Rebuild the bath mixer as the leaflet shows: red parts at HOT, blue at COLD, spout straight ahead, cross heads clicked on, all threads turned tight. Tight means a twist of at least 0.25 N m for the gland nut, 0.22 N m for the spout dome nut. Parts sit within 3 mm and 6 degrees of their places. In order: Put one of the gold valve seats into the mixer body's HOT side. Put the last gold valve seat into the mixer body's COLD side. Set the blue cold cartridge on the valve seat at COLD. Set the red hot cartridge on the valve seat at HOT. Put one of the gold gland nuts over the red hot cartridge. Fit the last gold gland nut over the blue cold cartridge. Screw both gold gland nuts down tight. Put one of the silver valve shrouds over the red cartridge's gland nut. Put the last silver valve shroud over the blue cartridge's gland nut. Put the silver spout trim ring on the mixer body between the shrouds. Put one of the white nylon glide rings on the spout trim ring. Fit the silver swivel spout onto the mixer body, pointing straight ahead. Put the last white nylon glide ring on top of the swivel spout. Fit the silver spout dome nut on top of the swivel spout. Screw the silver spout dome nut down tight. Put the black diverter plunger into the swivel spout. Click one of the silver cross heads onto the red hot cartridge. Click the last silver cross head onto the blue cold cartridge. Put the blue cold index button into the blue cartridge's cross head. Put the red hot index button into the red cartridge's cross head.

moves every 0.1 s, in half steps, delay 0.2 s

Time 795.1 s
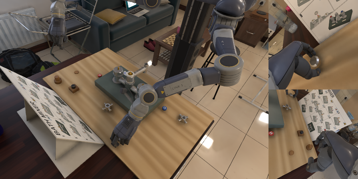C547 R419635447501600500504500400029t516516607i516577607m507544574r490540566l479539560e461590534 L501674340499600499567502574046t515484624i523423625m506423625r490460566l479461559e594597372

Lt500495500i500504500m500505500
hold
Lt500495500i500505500m500505500
Lt500496500i500504500m500505500
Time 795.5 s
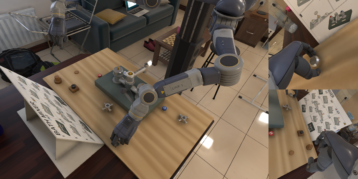C547 R419635447500600500504500400029t516516607i516577607m507544574r490540566l479539560e461590534 L501674340499600499567502574045t515483624i523423625m506424625r490460566l479461559e594597372

Lt500496500i500504500m500505500
Li500504500m500505500
Lt500501500i500504500m500499500
Lt500496499i500501500m500502499r500500499
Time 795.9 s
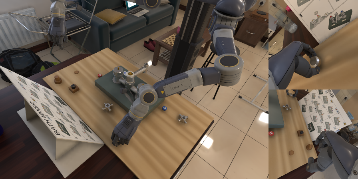C547 R419635447501600500504500400029t516516607i516577607m507544574r490540566l479539560e461590534 L501674340499600499567502574034t515478624i523429625m506430626r490460566l479461559e594597372

Lt501488498i500503499m500505498r500500497l500500498
Lt501483496i499505498m500508497l501500497
L503488500t501488498i499504499m500506499r500500497
L503470500t500488497i499506499m499507498r500500497l501499498
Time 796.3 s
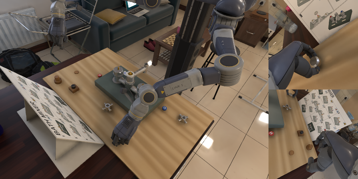C547 R419635447501600500504500400029t516516607i516577607m507544574r490540566l479539560e461590534 L501674340499600499567502574032t515477624i524430625m507430625r490460565l478461558e594597372

L505450514500496500500r500500497l501500498e503466497
L506436540500490500500r500500497l500500498e502452496
L508432566500486500500t501487497m500508498r500500497l500500498
L510436585500484500500t501485496i500507498m500509497l500500498
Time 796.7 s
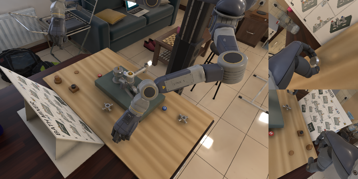C547 R419634446501600500504500400029t516516607i516577607m507544574r490540566l479539560e461590534 L502666343499600499566502575031t515476624i523430625m506430625r490460561l479460555e595593372

L508436595500484500500t501483496i499508498r500499497l500499498
L510440601501484499500m500509497l500499498e480458507
L510440601501484499500e472454511
L509438600500484500500r500499499l500499499e465458515
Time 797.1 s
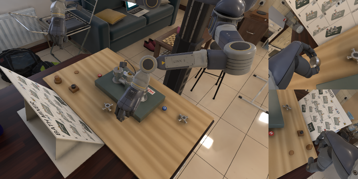C547 R419635447501600500504500400029t516516607i516577607m507544574r490540566l479539560e461591534 L503653361498600498556502583031t515476624i523431625m506430625r490459558l479460553e596583372

L510440601500486500500e462464518
L510440601501486499500e455466522
L510440601501484499500r499499499e450466526
L510440601501484499500e445468531
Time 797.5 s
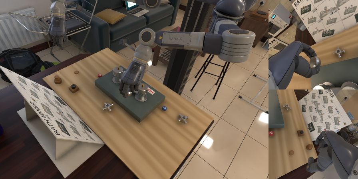C547 R419635447501600500504500400029t516516607i516577607m507544574r490540566l479539560e461591534 L505640383498600498546503589031t515476624i523431625m506430625r490458557l478458551e590573375

L509450597500484500500e443476532
L509466588500484500500e442486534
L508490566501486499500e453496526
L504516529501492499500e472508514
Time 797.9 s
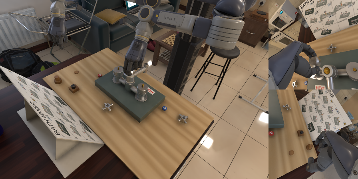C547 R419635447501600500504500400029t516516607i516577607m507544574r490540566l479539560e461590534 L507628404498600497535503594031t515476624i523431625m506430625r490458556l478458551e580566381

L504526504
hold
hold
hold
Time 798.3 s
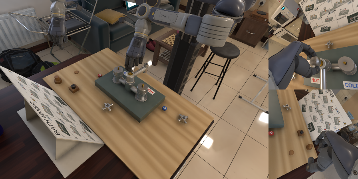C547 R419635447501600500504500400029t516516607i516577607m507544574r490540566l479539560e461591534 L508631410499600498530502595031t515476624i523431625m506430625r490458556l478458551e573567384

L503498503
hold
L503500500
L500504500499498499500
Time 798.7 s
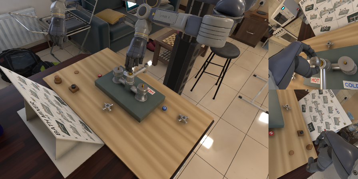C547 R419635447500600500504500400029t516516607i516577607m507544574r490540566l479539560e461591534 L508631410499600498530502595031t515476624i523431625m506430625r490458556l478458551e573567384

L499508501499498496500
L499510501
L501512499
L503514500
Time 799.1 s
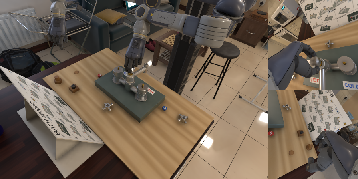C547 R419635447501600500504500400029t516516607i516577607m507544574r490540566l479539560e461591534 L507633410501600498530502595031t515476624i523431625m506430625r490458556l478458551e572568385

L504514502
L504512502
L504512499
L504512499
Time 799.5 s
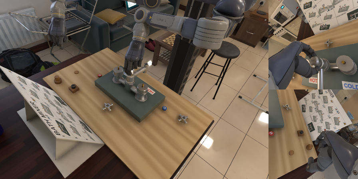C547 R419635447501600500504500400029t516516607i516577607m507544574r490540566l479539560e461591534 L507636410501600497530502595031t515476624i523431625m506431625r490458556l478458551e571570385

hold
hold
hold
hold
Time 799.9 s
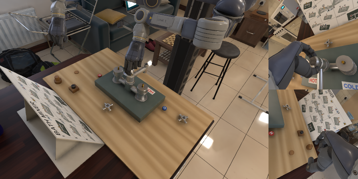C547 R419635447500600500504500400029t516516607i516577607m507544574r490540566l479539560e461591534 L507636410501600497530503595030t515477624i523431625m506431625r490458556l478458551e571570385

L504496499
L504484499
L503476500e504484502
L504472502e504478504
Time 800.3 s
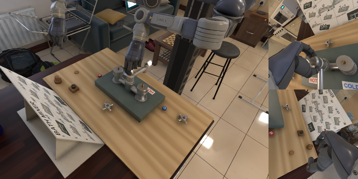C547 R419635447501600500504500400029t516516607i516577607m507544574r490540566l479539560e461591534 L507635410501600497530502595031t515476624i523431625m506431625r490458556l478458551e571570385

L505480503e501492501
hold
hold
hold
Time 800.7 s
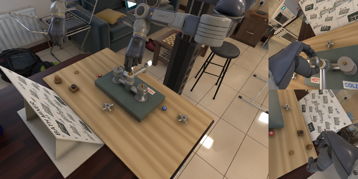C547 R419635447500600500504500400029t516516607i516577607m507544574r490540566l479539560e461590534 L507631410501600497530502595031t515476624i523431625m506431625r490458556l478458551e572567385

hold
hold
L504502499504500502500
L503508497507500505500
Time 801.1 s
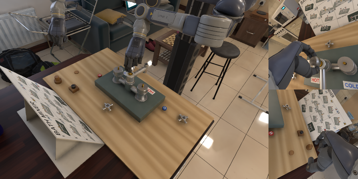C547 R419635447501600500504500400029t516516607i516577607m507544574r490540566l479539560e461590534 L507631410501600497530502595031t515476624i523431625m506431625r490458556l478458551e572568385

L503512497505500503500
L503512497
L503514497
L503514500
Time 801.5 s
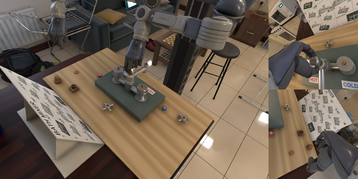C547 R419635447501600500504500400029t516516607i516577607m507544574r490540566l479539560e461590534 L507633409500600501530499595031t515476624i523431625m506431625r490458556l478458551e573569384

L504514502
L503512500
L503506500e497498503
hold
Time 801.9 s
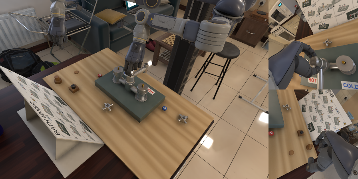C547 R419635447501600500504500400029t516516607i516577607m507544574r490540566l479539560e461590534 L507637409500600501530499595031t515476624i523431625m506431625r490458556l478458551e573571383

hold
L503500500500528500500
L501500501500558500500t502485497i500506499m500508498r500499500
L501500501500584500500t502486497i500505499m500507498e570500467
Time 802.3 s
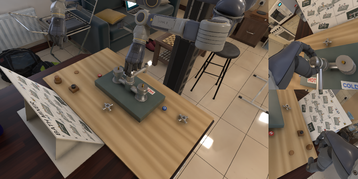C547 R419635447501600500504500400029t516516607i516577607m507544574r490540566l479539560e461590534 L507637409500600501532499595031t515476624i523431625m506431625r490458556l478458551e573571383

L501500501500600500500t502487497
L501500501500600500500e590510468
L501500504501594501500t501487497m500506498e576502480
L501500504501588501500i499504499
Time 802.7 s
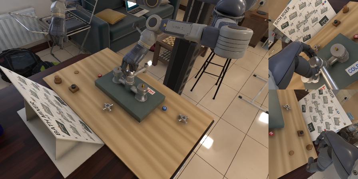C547 R420635447500600500504500400029t516516607i516577607m507544574r490540566l479539560e461590534 L507638409502600500583499556031t516477624i524431625m506431625r490457556l478458551e587571376

L501500504501580501500t501488497
L501500504501576501500
L501500504499576501500e509550492
L501500504499576501500e496544496
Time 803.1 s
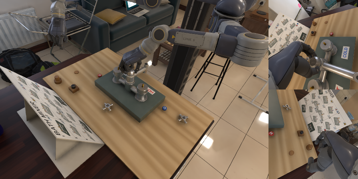C547 R419635446500600500504500400029t516516607i516577607m507544574r490540566l479539560e461590534 L507638409502600500600498495031t515477624i523431625m506431625r490457556l478458551e601574372

L501498504500576500500
L501500504500584500500e462560502
L501500504500594500500
L503500506499602499500t499487498m500504499e420530518
